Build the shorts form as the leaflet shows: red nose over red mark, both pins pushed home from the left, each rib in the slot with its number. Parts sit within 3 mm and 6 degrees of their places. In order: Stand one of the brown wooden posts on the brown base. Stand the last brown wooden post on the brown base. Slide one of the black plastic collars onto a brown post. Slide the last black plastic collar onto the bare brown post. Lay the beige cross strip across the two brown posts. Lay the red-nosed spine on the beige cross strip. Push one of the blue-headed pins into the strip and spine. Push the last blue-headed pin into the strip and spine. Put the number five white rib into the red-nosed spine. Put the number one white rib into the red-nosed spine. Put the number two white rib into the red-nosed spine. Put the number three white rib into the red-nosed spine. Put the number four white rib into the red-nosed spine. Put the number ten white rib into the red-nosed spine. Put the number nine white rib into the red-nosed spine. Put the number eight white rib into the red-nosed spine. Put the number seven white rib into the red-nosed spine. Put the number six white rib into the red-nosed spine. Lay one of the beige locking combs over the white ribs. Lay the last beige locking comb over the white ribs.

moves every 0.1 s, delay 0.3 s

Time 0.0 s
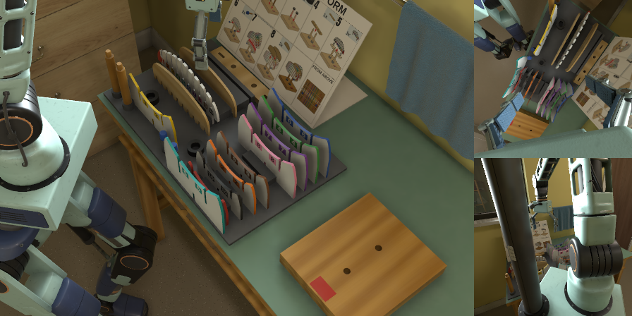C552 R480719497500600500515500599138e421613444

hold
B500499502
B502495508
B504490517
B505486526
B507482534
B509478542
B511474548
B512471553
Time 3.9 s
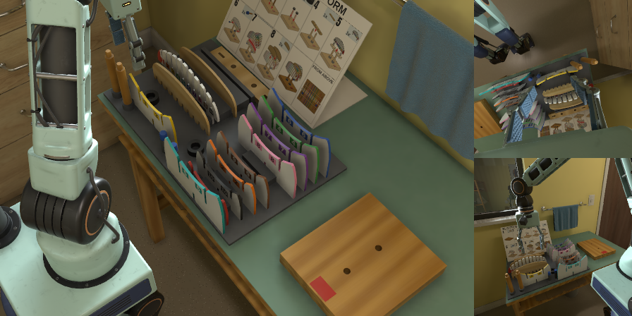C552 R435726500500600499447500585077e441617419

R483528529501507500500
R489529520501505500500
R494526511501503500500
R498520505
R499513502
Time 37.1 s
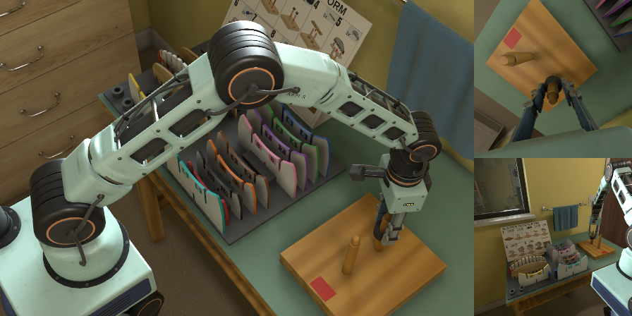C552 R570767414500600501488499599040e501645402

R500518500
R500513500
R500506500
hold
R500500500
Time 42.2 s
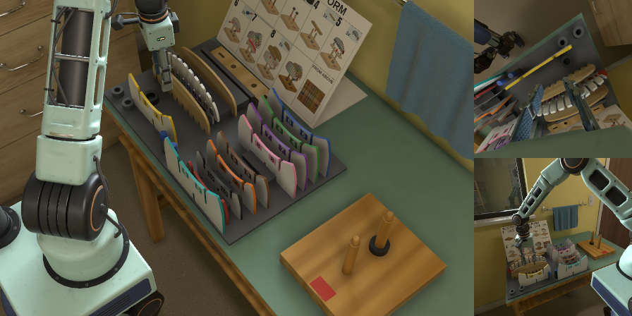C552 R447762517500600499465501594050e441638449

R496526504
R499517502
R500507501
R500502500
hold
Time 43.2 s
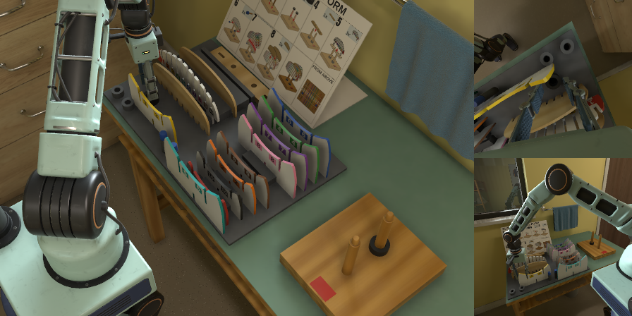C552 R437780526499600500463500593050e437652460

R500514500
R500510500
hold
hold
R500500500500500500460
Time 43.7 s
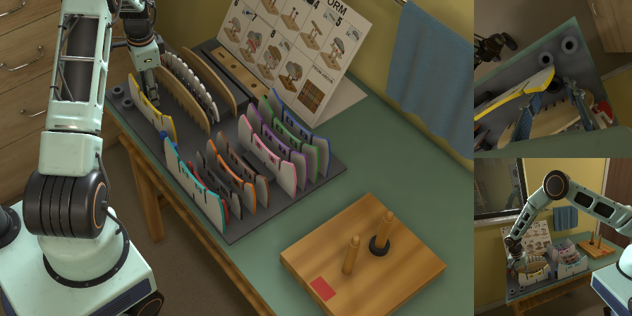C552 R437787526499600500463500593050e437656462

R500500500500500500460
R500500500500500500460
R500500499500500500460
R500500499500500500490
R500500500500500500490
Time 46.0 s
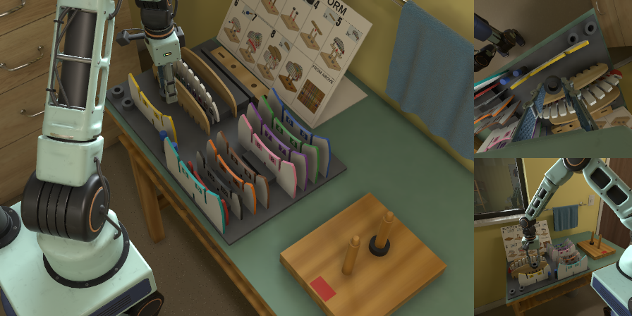C552 R454765507499600501462499593040e445634444

R534486461
R534486460
R535487460
R535487460
R534486461
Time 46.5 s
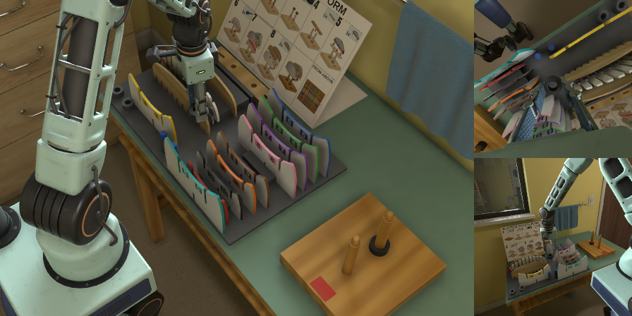C552 R474757486499600501462499593040e452624428

R535486460
R535486460
R535487460
R534487461
R535486461
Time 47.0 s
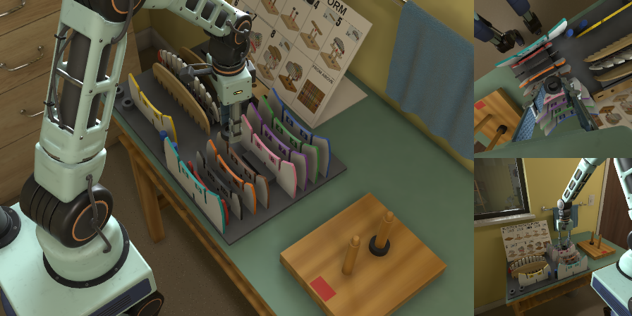C552 R493750464499600501462499593040e456618414

R535486461
R535486460
R534487460
R535487461
R535487461
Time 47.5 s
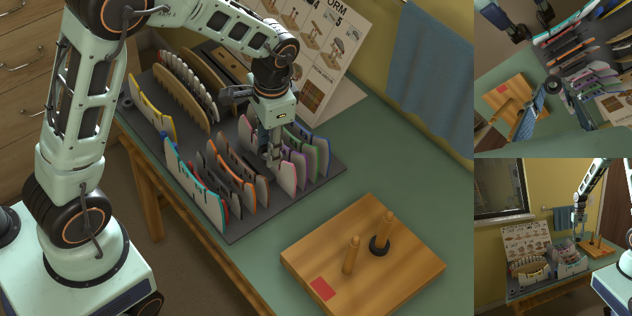C552 R513742443499600501462499593040e459616404

R535487461
R534487460
R534488460
R533490462
R530499466
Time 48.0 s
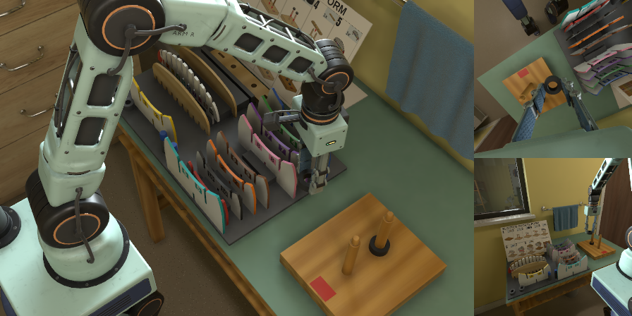C552 R533735422499600501462499593040e464616398

R524511472
R517522481
R510527489
R505524495
R501516499
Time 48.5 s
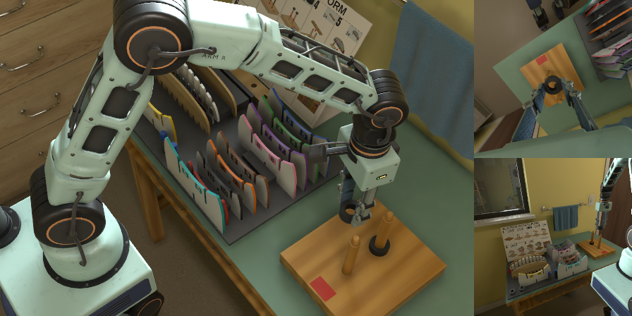C552 R549733403499600501462499593040e474620394

R499508500
hold
hold
hold
R501503501
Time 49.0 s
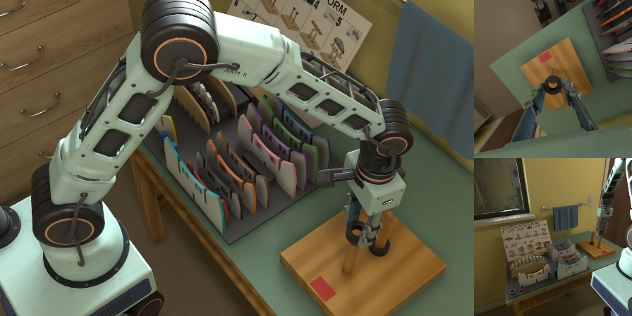C552 R552744400499600501462499593040e480624394

R501507501
R501509501499500500500
R500510500
R500511500
R500512500
R500511500
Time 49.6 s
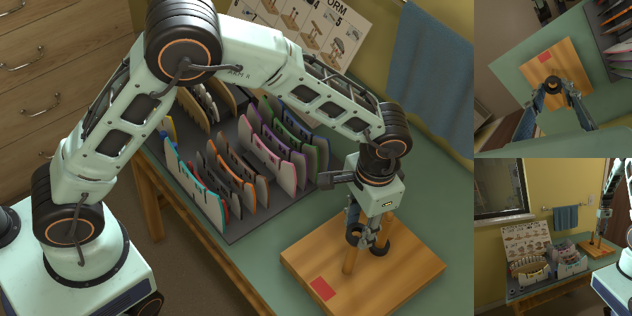C552 R553746400499600500462500593040e482625394

R500511500
R500515500
R500520500
R500522500
R500523499
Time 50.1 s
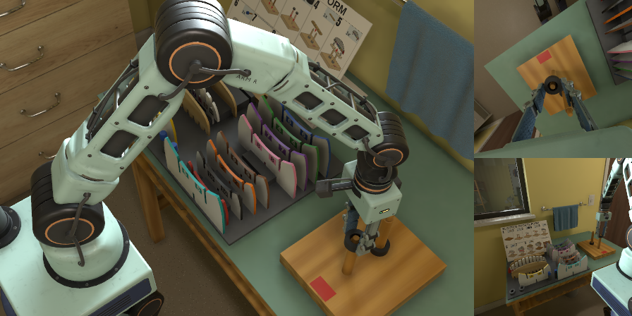C552 R553752400499600500462500593040e485627395

R499523499
R500523500
R500523500
R500523500
R500523500
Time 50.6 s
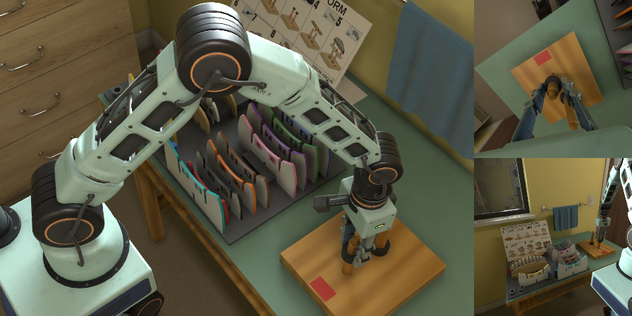C552 R553764400499600500462500593040e491633396

R500522500
R500518500
R500513500
R500507500
hold
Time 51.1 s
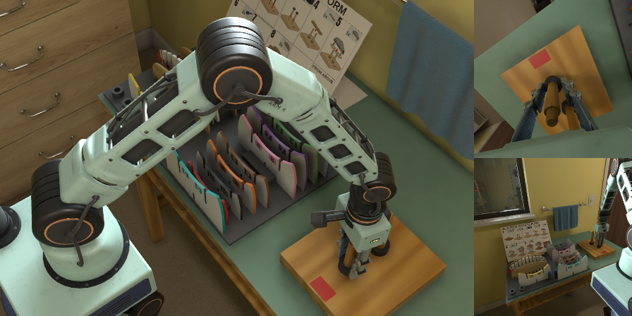C552 R553777400499600500462500593040e497639397

hold
R500500500500500500510
R500500500500500500509
hold
hold
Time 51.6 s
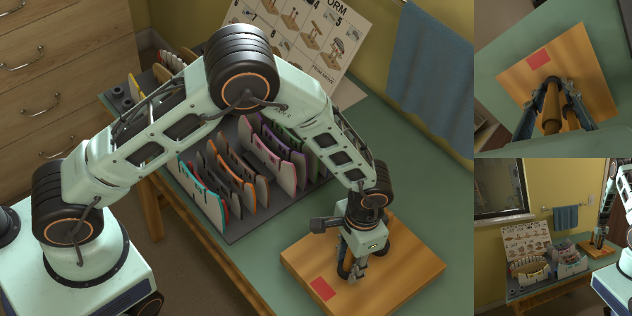C552 R553781400500600500462500593040e499641397

R500499500
R500494500
R500487500
R500476500
R500466500
R500456500
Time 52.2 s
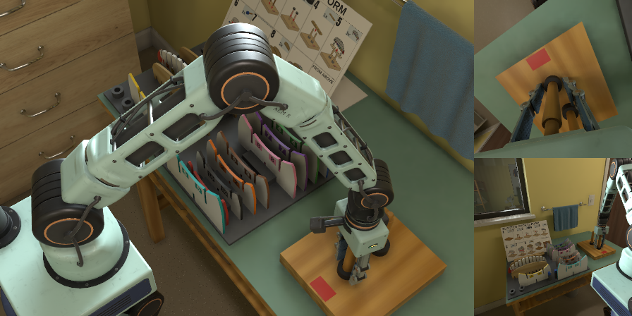C552 R553780400499600500462500593049e498641397

R500449501
R499446504500501501500
R498447508500503501500
R495453517500505500500
R492461526500507500500
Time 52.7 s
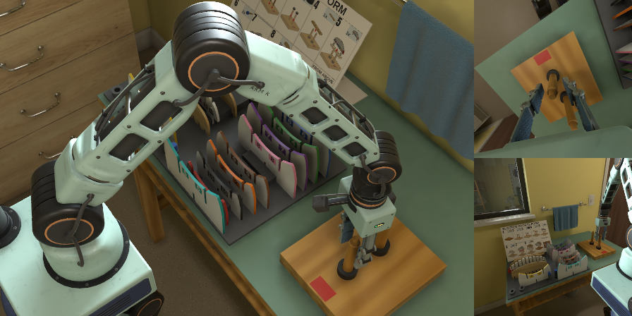C552 R553759400500600500462500593049e488630396

R489472538500511501500
R487483546500514501507
R486495552500515501500
R484503554500516500500
R484508553500516500500
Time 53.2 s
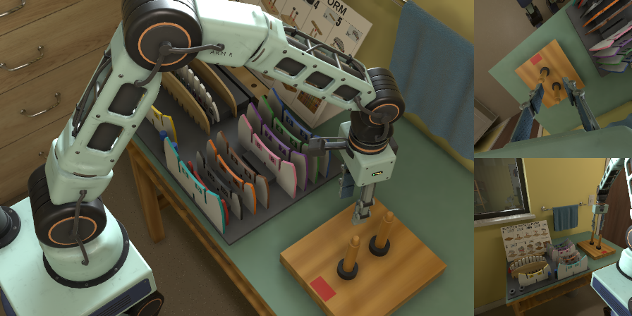C552 R549736411500600500473500596049e474621398

R484509553501516500500
R485509553501516500500
R485509554501516500500
R484509554501516500500
R485508552500516500496
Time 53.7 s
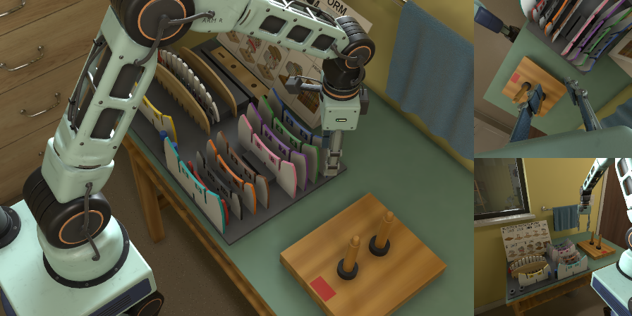C552 R540737440499600500503500600056e471622409

R484508553500516500500
R484509553501516500500
R484509553501515500500
R485508553501515499500
R485509553501516499500
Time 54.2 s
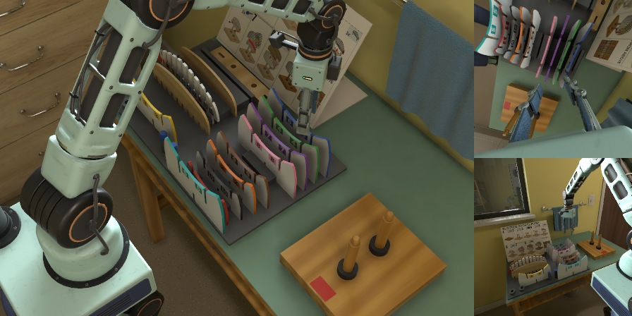C552 R531741469499600499533501594052e469629424

R485509552501516500500
R485513552501515500500
R485518551501515500500
R486526546501514500500
R489534540501512499500
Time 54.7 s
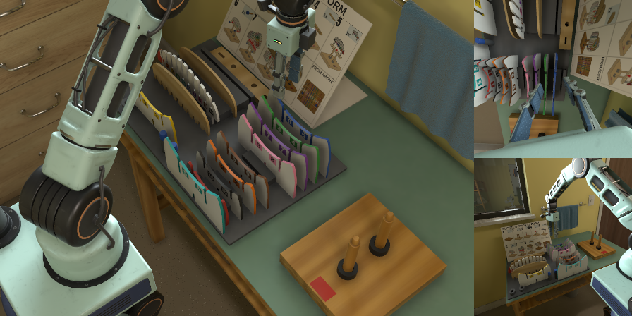C552 R521746497499600500559501580052e466639441

R491543531501509499500
R493548523501506500500
R497545513501504500500
R500538505
R500527501
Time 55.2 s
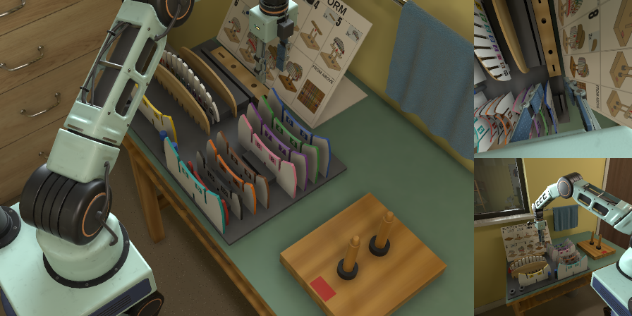C552 R514762520499600499577501564052e465659456

R500517500
R500508500
hold
hold
hold
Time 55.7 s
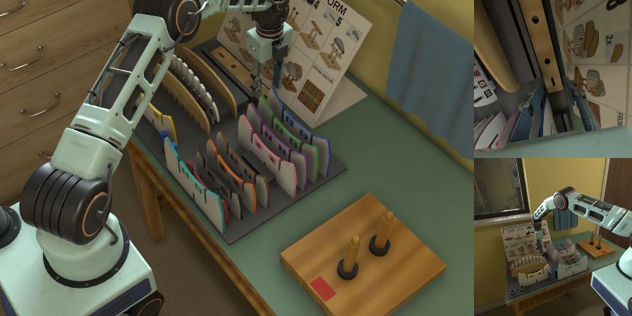C552 R513780524498600500579501561052e467671461

R500503499
R500507499
R500513499
R501516500500501500500
R501514500
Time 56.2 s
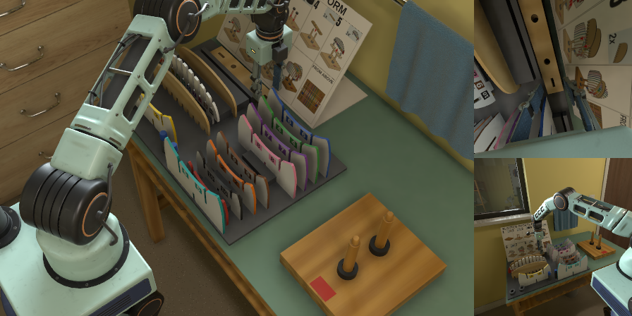C552 R513781524499600500579501561052e467671461

R500509500
hold
hold
hold
R500500500500500500460
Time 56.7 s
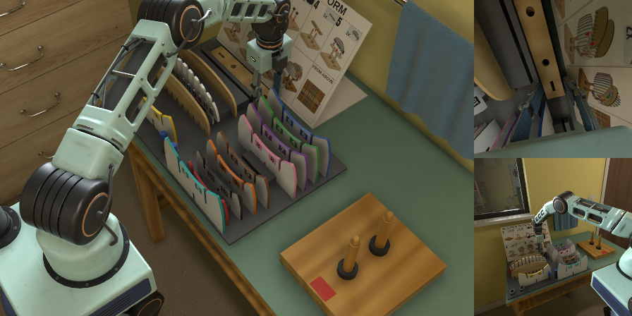C552 R513788524499600500580501560052e468675462

R500500500500500500460
R500500500500500500460
R500500500500500500460
R500500500500500500490
R500500500500500500490
R500500500500500500490
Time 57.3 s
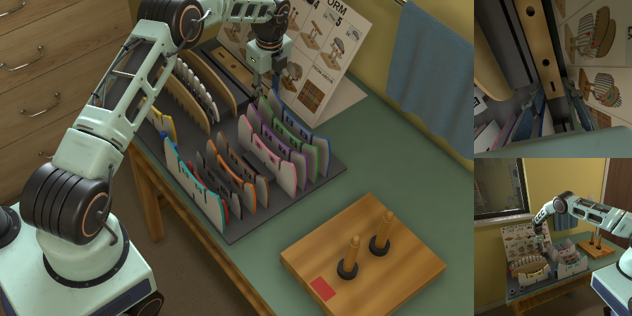C552 R513788524499600500580501560043e468675462

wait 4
R500495500
R500490500
R500483500
R501476500
R501466501
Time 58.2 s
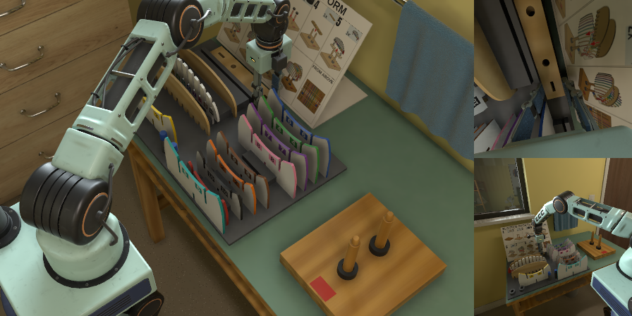C552 R513787524499600500580501560043e468675462

R500458500
R501451498500499501500
R502448495500498501500
R507449489500495500500
R512452482500492500500
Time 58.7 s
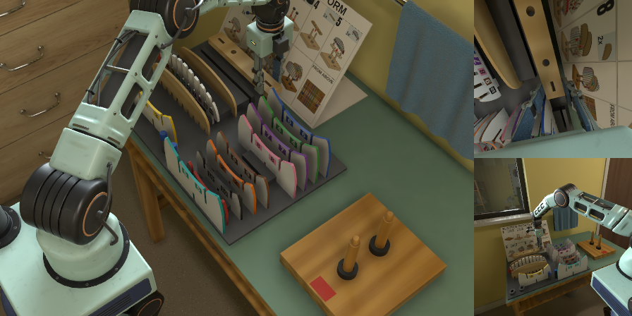C552 R513772524499600500580500560043e466666459

R518458472500489501500
R522467466500486501500
R524477462499483500500
R525484460499482500500
R527490458500482500500
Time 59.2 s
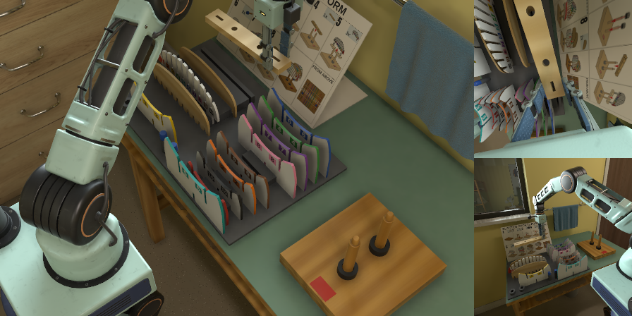C552 R518746516499600501571500570043e466650450

R528492457500483501500
R527494458500483501500
R526494459500482500500
R526494458500482500500
R526494458500482500500
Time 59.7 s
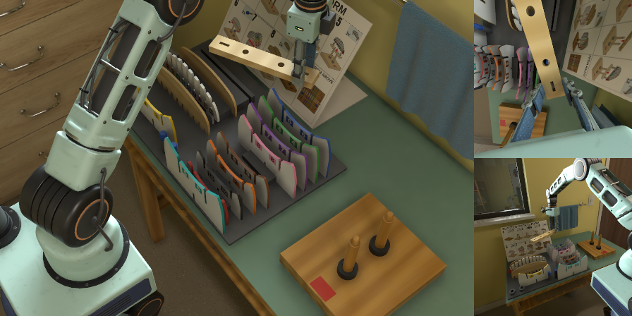C552 R533737494499600500544500590043e472640437

R527494457500482500500
R526494458500482501500
R527493458499482501500
R527494459500483500500
R526494459500483500500
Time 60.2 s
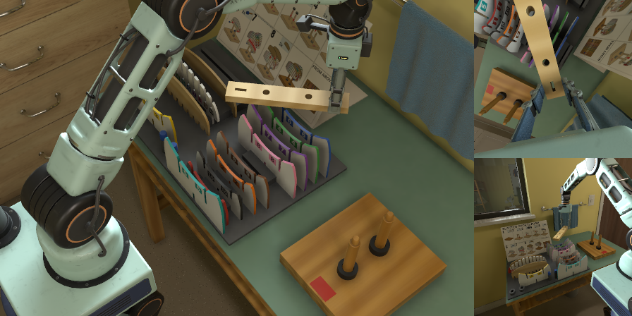C552 R548734471500600501511499599043e479635425

R527493457500482500500
R527494458500482500500
R527495458500482500500
R525496459500482500500
R525499461500483500500
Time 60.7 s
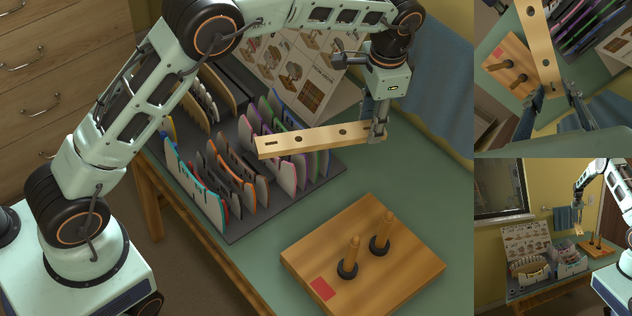C552 R563731449499600501477499597043e487635414

R523508465499485500500
R518517472499488500500
R511525482500492500500
R506528489500495500500
R503523495
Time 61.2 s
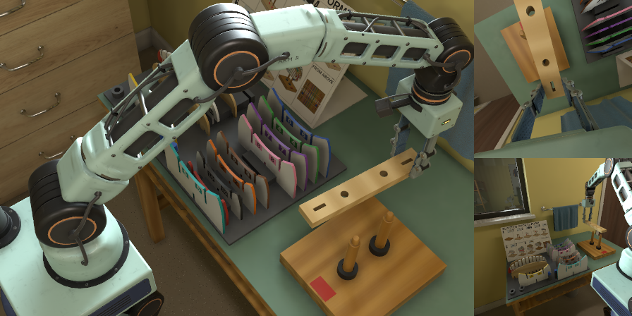C552 R577731427500600501447499585043e496640403

R501515499
R500507500
hold
hold
hold
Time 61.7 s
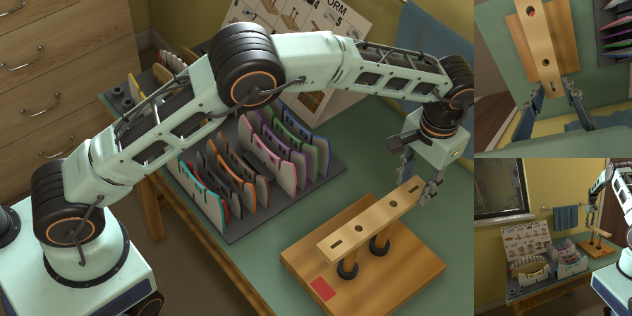C552 R581743422500600501440499580043e500644401

R500502499
R500505499500499501500
R500508499
R500508500
R499507500
R499507500
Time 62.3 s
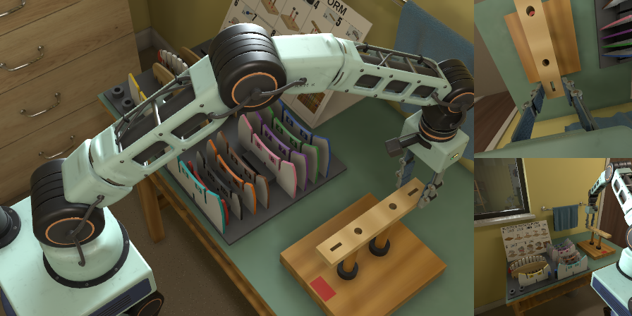C552 R581745422500600501439499580043e501645401

R500508500
R500507500
R500504500
hold
hold
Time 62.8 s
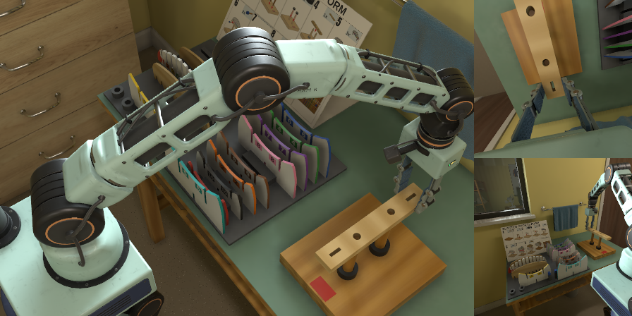C552 R581749422499600501439499579043e502647401

hold
R500500500500500500515
hold
hold
hold
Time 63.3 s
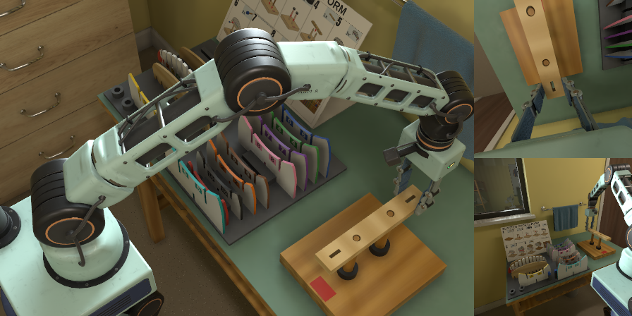C552 R581750422499600501439499579043e502647402

R500497500
R500492500
R499482501
R497473502500501500500
R493468507500503500500
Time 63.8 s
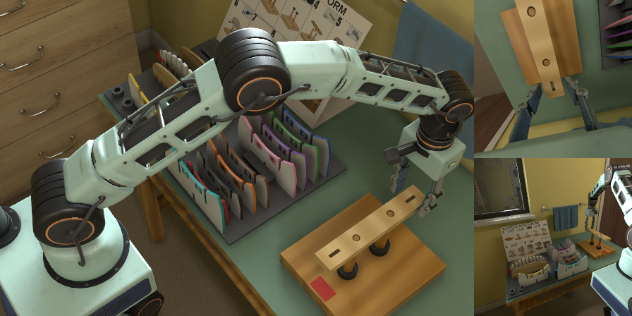C552 R581749422499600501439499579058e502647401

R486471513500505500500
R478478521499508500462
R469489528499512501500
R464499534500514501500
R462506535500515500500
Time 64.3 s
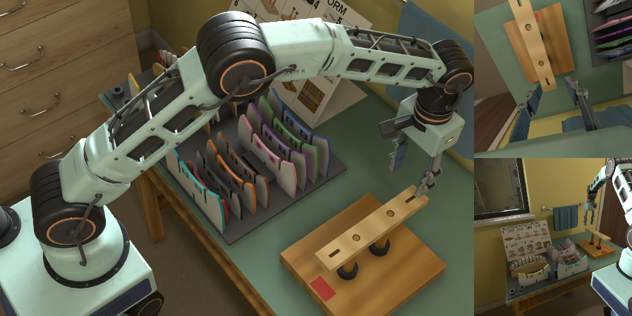C552 R577735426500600501444499583058e497640402

R460508536500516500500
R459508537500516500500
R460508537500515501500
R460508537500515501500
R461508537500515500500
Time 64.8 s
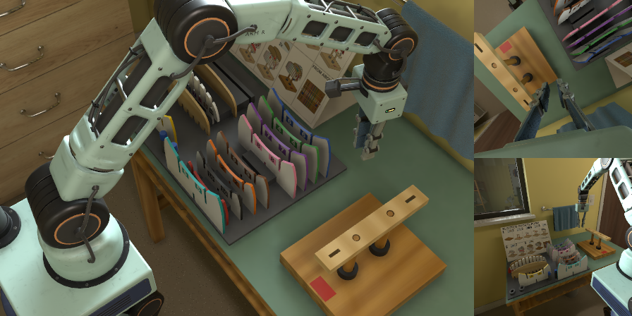C552 R556736444500600500469500595020e484631410

R460509537500515500500
R461508536501516501500
R460508537501516501500
R460508536500515500500
R460509537500515500500
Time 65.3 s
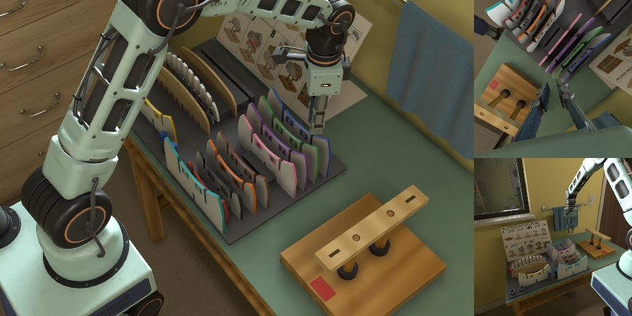C552 R533741464500600500497500600020e472627419

R461509537500515500500
R461508537500516501500
R460508537501516501500
R460509537501515500500
R460509537500515500500
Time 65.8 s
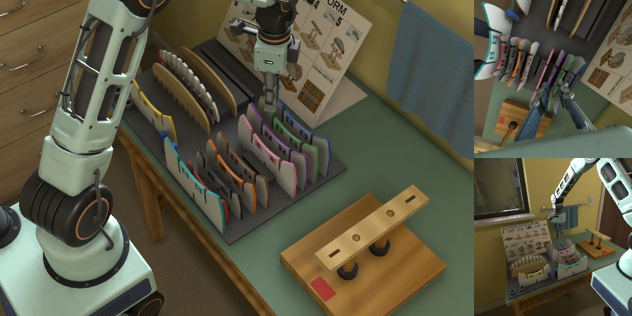C552 R511746483500600499526501596020e462628429

R461508537500515500500
R460508537501515500500
R460508537501516500500
R460508536500516500500
R461509536500515500500
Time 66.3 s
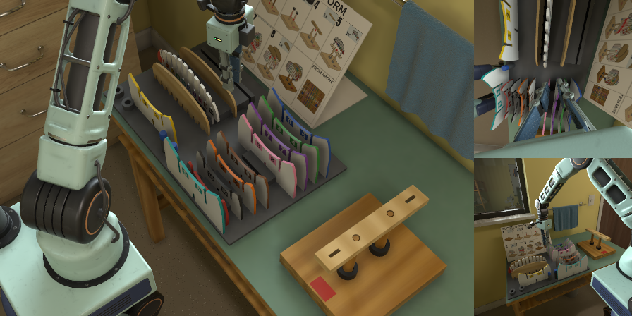C552 R489750503499600499553501585020e452632440

R464508534501514500500
R469507529501512500500
R477505522501509500500
R485503514501506501500
R491501508
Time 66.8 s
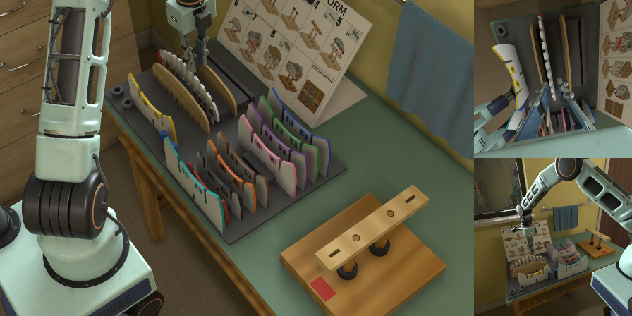C552 R468755522499600499575501566020e441640451

hold
R499500501
R500500500500500500500
hold
hold
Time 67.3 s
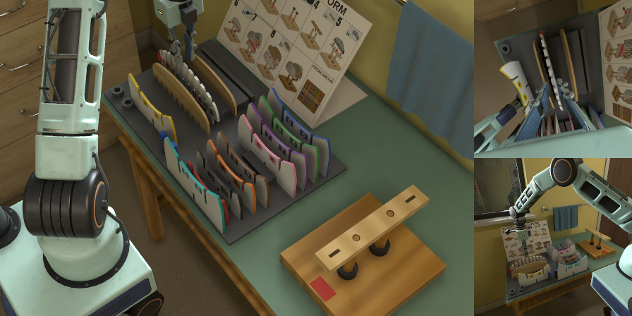C552 R462756527499600500580501560020e437644454

R500505500
R500510500
R500517500
R500520500500501499500
R500518500
R500513500
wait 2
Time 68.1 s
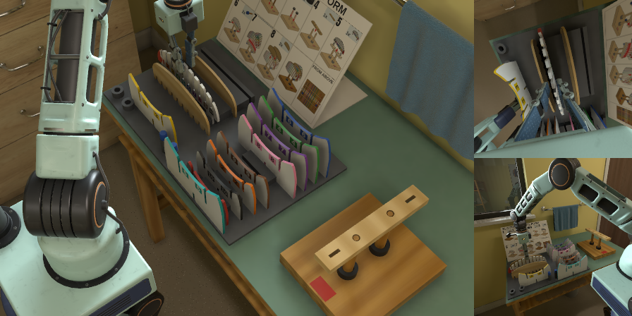C552 R462762527499600500580501560020e437647456

R500500500
R500500500500500500480
hold
R500500500
hold
